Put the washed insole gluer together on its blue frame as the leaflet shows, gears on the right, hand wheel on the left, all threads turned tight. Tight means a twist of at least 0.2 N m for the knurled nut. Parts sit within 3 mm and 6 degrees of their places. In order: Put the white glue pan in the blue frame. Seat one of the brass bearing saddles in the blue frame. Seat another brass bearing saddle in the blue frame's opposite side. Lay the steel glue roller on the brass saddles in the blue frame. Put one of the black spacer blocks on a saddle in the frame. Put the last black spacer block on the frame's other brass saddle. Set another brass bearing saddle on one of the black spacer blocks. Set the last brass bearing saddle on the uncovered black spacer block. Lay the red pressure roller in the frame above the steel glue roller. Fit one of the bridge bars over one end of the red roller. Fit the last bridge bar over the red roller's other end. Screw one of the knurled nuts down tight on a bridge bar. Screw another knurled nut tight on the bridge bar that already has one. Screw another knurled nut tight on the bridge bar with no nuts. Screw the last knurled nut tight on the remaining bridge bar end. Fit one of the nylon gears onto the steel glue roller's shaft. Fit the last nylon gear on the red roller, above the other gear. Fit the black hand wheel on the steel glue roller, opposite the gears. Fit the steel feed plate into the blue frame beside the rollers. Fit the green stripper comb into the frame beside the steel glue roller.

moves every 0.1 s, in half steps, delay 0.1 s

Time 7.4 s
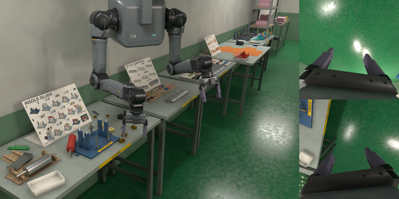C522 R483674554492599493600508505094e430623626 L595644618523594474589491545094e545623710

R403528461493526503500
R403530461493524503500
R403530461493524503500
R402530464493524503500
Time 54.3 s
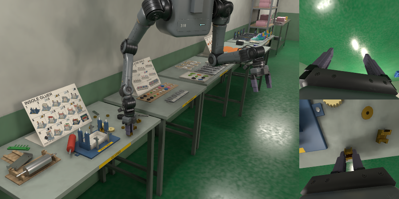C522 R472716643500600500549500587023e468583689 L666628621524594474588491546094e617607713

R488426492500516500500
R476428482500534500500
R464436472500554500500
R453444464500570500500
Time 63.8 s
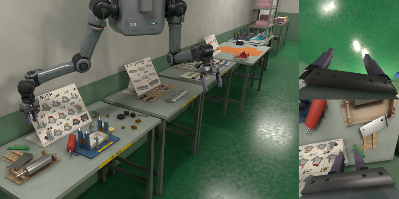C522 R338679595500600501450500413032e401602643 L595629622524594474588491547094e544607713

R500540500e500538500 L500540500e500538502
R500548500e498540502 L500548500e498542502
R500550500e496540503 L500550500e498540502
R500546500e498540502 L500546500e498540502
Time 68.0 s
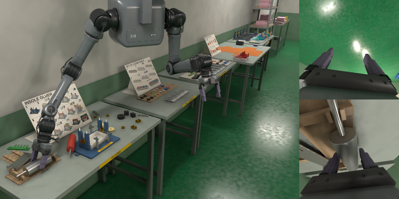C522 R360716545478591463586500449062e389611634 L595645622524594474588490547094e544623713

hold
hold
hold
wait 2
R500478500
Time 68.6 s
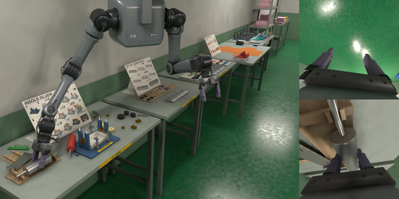C522 R360716545478591463586500449049e389611634 L595645622524594474588490547094e544623713

R504456501
R514440499e481490540
R533432504
R559434511
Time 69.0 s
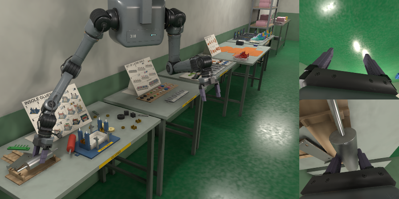C522 R364705547478591464586500449049e387610643 L595645622524594474588491547094e544623713

R577438520500500500500
R586444527
R585444531
R583446539
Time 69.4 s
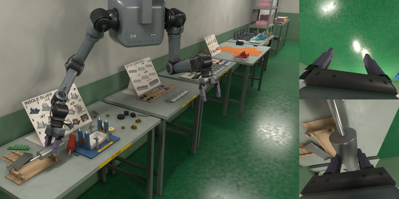C522 R380695552478591465586500449049e388610652 L595645622524594474588490547094e544623713

R582446546e502488555
R579448550
R572448556
R565450565
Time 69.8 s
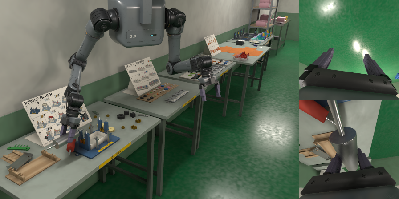C522 R399683565478591464586500449049e389607668 L595645622524594474588490547094e544623713

R560454570
R554458573
R549460574
R539466576
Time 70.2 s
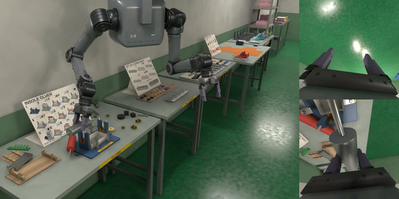C522 R411674581478591464586500449049e378595674 L595645622524594474588490547094e544623713

R533470577
R527478576
R521486578e463482434
R512494575e501508486
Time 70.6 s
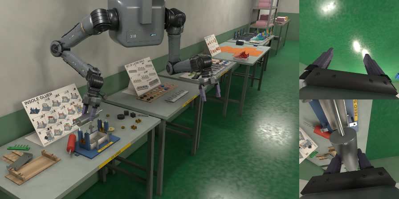C522 R418670598479591464586500449049e364585660 L595645621524594474588491547094e544623713

R509506570e515514517
R506520554e515512526
R503534538
R503548526
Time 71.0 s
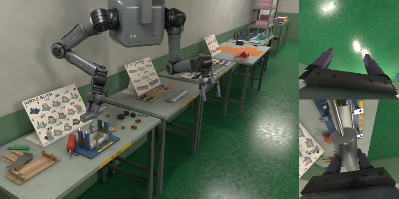C522 R419674611478591464586500449049e367587664 L595645622524594474588490547094e544623713

R501564518
R500568510
R499554506
R500532502
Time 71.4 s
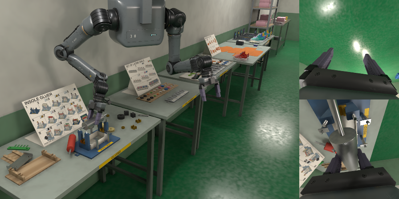C522 R419689614478591464586500449049e370591665 L595645622524594474588490547094e544623713

R500512500
R500500500
R498496500
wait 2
R498502498498500500500
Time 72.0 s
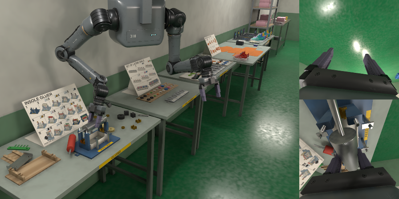C522 R420691614479591464586500449049e371591665 L595645622524594474588490547094e544623713

R498512500
R498516500
R500518500
R500526500
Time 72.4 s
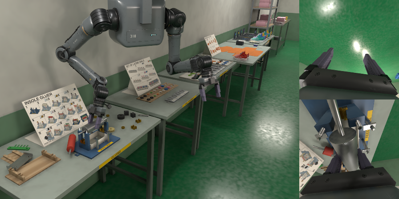C522 R419695614478591464586500449049e372593666 L595645622524594474588490547094e544623713

R500534500e513516495
R500526500e511514494
R500516500e507510497
R500522502
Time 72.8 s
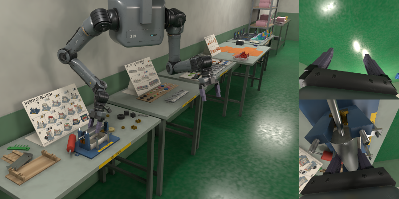C522 R419702614478591463586500449049e374595665 L595645622524594474588490547094e544623713

R500530502
R500528500
R500520498
R498508500
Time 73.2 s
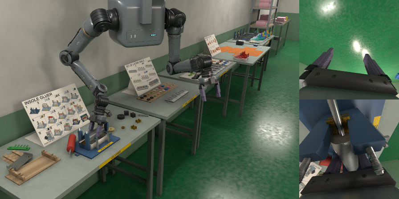C522 R419709614478591464586500449049e378599665 L595645622524594474588490547094e544624713

hold
hold
R500496500
hold
hold
hold
R500496500
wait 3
R500500500500500500511
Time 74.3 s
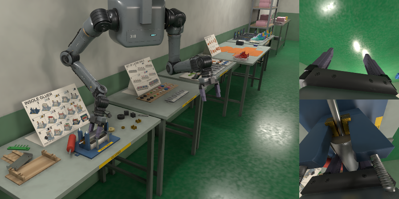C522 R419710614479591463586500449049e378599665 L595645622524594474588490547094e544624713

hold
hold
hold
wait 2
R500494500
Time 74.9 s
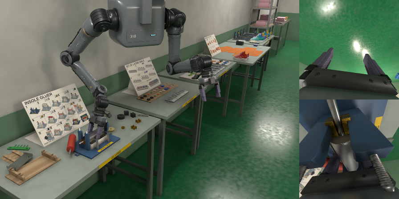C522 R419710614479591463586500449060e378599665 L595645622524594474588490547094e544624713

R500472500
R500448500
R500428500
R500418498500500502482
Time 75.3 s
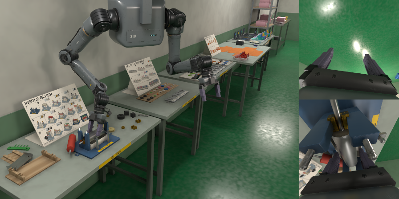C522 R419701614479591464586500449060e374594666 L595645622524594474588491547094e544624713

R498416500e472470493
R501422504500498502500
R505440517503490504500
R513464538507478507500
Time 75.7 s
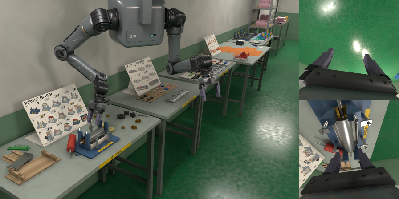C522 R420684615479591464587501451042e369589665 L595645621524594474588491547094e544623713

R523486567514462512500
R533502587519450513500
R537514599521444512500
R537518601521442514500
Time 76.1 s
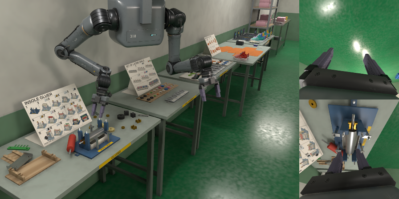C522 R425681631482593469597512481042e371588670 L595645622524594474588490547094e544623713

R538520603521442512500
R540524602520442510500e520512521
R535524601520440508500
R537524599520440508500
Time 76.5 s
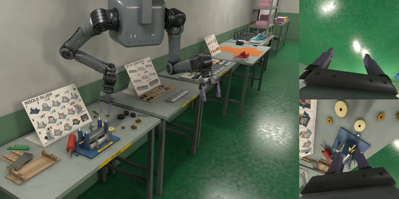C522 R434686654486596476594521528042e376591676 L595645622524594474588490547094e544623713

R537524601518440507500
R539524601517440505500
R535524601517440505500
R537526599517440503500
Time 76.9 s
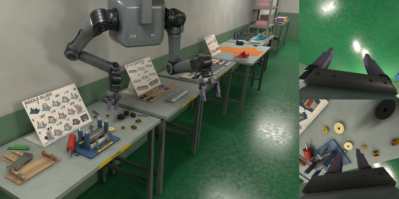C522 R442692676490598484569518570042e382594681 L595645622524594474588490547094e544623713

R537526601516440501500
R537526599514440501500e535522512
R537526599514440499500e539524511
R537528599514440497500e539520511
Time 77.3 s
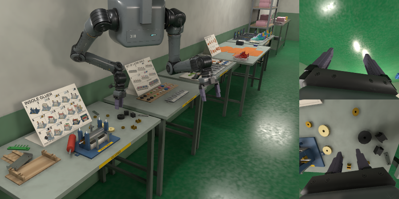C522 R451698698495599491529510595042e390598684 L595645622524594474588490547094e544624713

R535530599512442498500e543520512
R533530589511446496500
R524526563509462496500
R511522535506478499500
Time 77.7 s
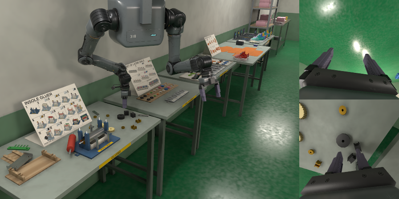C522 R458704719500600499487501599042e400602687 L595645622524594474588490547094e544624713

R505514515502490500500
R503506506
hold
R500500500
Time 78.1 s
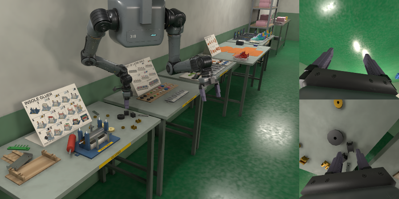C522 R460707722500600500480500598042e402603687 L595645622524594474588490547094e544624713

hold
hold
R497516505502502500500
R495534507502504500500
R497540505
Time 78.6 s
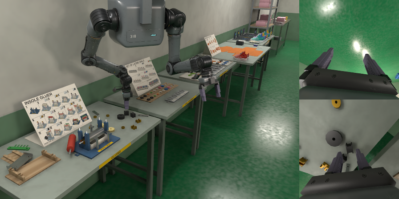C522 R459711723500600501482499598042e403604688 L595645622524594474588491547094e544624713

R498538502
R498534500
R500524502
R500512502
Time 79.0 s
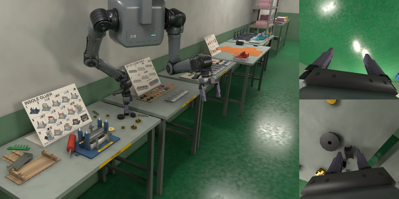C522 R459718723500600501482499598042e406605688 L595645622524594474588490547094e544624713

hold
hold
R500500498500500500468
hold
R500500500
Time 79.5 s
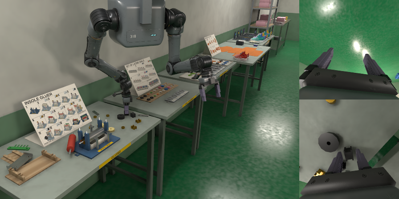C522 R459718723500600501482499598042e407605687 L595645622524594474588490547094e544624713

hold
hold
hold
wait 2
R500478500
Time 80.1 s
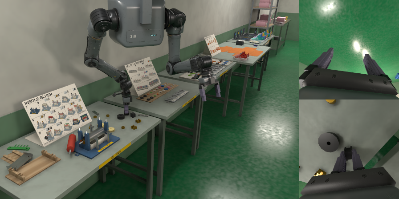C522 R459718723500600501482499598022e407605688 L595645622524594474588490547094e544624713

R500454498498502500500
R497436494
R495428487500504500500
R490432467500508500500
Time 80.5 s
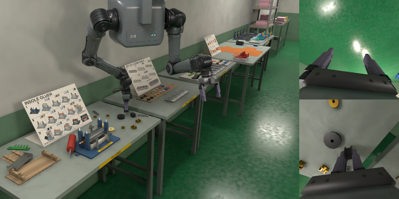C522 R459707722500600500483500599022e399602687 L595645622524594474588491547094e544624713

R485438450498510500500
R479446433498514500500
R475450421500518500500
R473454411498520500500e447488457
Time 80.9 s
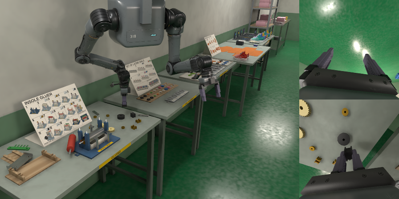C522 R455694710500600500493500600022e388598682 L595645622524594474588490547094e544624713

R472458407498522500500
R472462406500522500500
R472464406500520500500
R472466404498520500500
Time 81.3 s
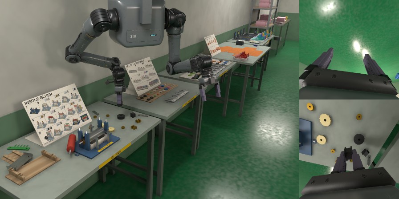C522 R448684690500600501509499600022e376595671 L595645622524594474588491547094e544624713

R472468406498522500500
R470470406500522500500
R470472404500522500500
R470474404498522500500
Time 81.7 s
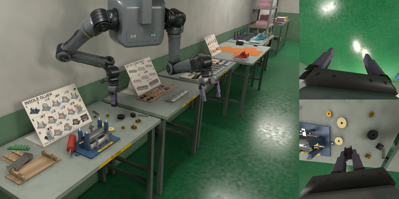C522 R442677669500600500525499597022e366589658 L595645622524594474588490547094e544624713

R472478406500522500500
R477486423500518500500
R483490440500514500500
R487492452500512498500e474448446
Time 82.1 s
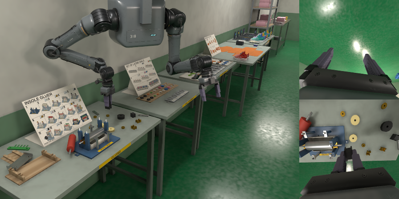C522 R436673651500600500538500592022e359581644 L595645621524594474588491547094e544624713

R485498452500510498500e481456444
R485506450502512500500e492472447
R483516454502512500500e500486455
R485534464502510502500e507510480
